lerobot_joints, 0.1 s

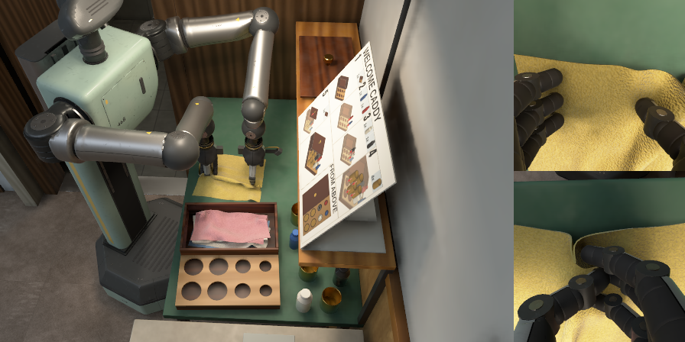R joints 95 -11 -110 108 -68 -2 91, 308 107 820, -1 1 -100, -46 89 1, 0, tips 0 0 140, 23 -6 143, 0 9 148, -23 -8 142. L joints 103 33 -125 114 -62 0 -82, 454 178 820, -1 2 -100, 36 -93 -2, 65, tips 0 42 145, 23 -41 147, 0 -40 147, -23 -41 147. Torso joints 701. Base. Camera 908 -696 2065, -28 55 -78, 89 45 0
{"right_j1.pos": 95.0, "right_j2.pos": -11.1, "right_j3.pos": -110.0, "right_j4.pos": 108.0, "right_j5.pos": -68.0, "right_j6.pos": -1.7, "right_j7.pos": 90.7, "right_grip.pos": 0, "right_thumb_x.pos": 0.0, "right_thumb_y.pos": 0.0, "right_thumb_z.pos": 140.3, "right_index_x.pos": 23.0, "right_index_y.pos": -5.8, "right_index_z.pos": 142.7, "right_middle_x.pos": 0.0, "right_middle_y.pos": 9.4, "right_middle_z.pos": 148.1, "right_ring_x.pos": -23.0, "right_ring_y.pos": -7.7, "right_ring_z.pos": 142.4, "left_j1.pos": 103.4, "left_j2.pos": 33.0, "left_j3.pos": -124.6, "left_j4.pos": 114.1, "left_j5.pos": -61.9, "left_j6.pos": -0.2, "left_j7.pos": -81.6, "left_grip.pos": 52, "left_thumb_x.pos": 0.0, "left_thumb_y.pos": 42.3, "left_thumb_z.pos": 145.1, "left_index_x.pos": 23.0, "left_index_y.pos": -40.5, "left_index_z.pos": 146.6, "left_middle_x.pos": 0.0, "left_middle_y.pos": -40.4, "left_middle_z.pos": 146.7, "left_ring_x.pos": -23.0, "left_ring_y.pos": -40.5, "left_ring_z.pos": 146.7, "t1.pos": 701.3, "forward.pos": 0.0, "left.pos": 0.0, "turn_left.pos": 0.0}

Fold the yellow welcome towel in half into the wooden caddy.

{"right_j1.pos": 95.0, "right_j2.pos": -11.2, "right_j3.pos": -110.0, "right_j4.pos": 107.9, "right_j5.pos": -68.0, "right_j6.pos": -1.8, "right_j7.pos": 90.7, "right_grip.pos": 0, "right_thumb_x.pos": 0.0, "right_thumb_y.pos": 7.1, "right_thumb_z.pos": 136.6, "right_index_x.pos": 23.0, "right_index_y.pos": -5.8, "right_index_z.pos": 142.8, "right_middle_x.pos": 0.0, "right_middle_y.pos": -5.7, "right_middle_z.pos": 141.8, "right_ring_x.pos": -23.0, "right_ring_y.pos": -8.1, "right_ring_z.pos": 142.2, "left_j1.pos": 103.1, "left_j2.pos": 32.9, "left_j3.pos": -124.7, "left_j4.pos": 113.9, "left_j5.pos": -61.7, "left_j6.pos": -0.3, "left_j7.pos": -81.6, "left_grip.pos": 52, "left_thumb_x.pos": 0.0, "left_thumb_y.pos": 42.5, "left_thumb_z.pos": 145.1, "left_index_x.pos": 23.0, "left_index_y.pos": -40.9, "left_index_z.pos": 146.6, "left_middle_x.pos": 0.0, "left_middle_y.pos": -40.6, "left_middle_z.pos": 146.7, "left_ring_x.pos": -23.0, "left_ring_y.pos": -40.7, "left_ring_z.pos": 146.7, "t1.pos": 701.3, "forward.pos": 0.0, "left.pos": 0.1, "turn_left.pos": 0.0}
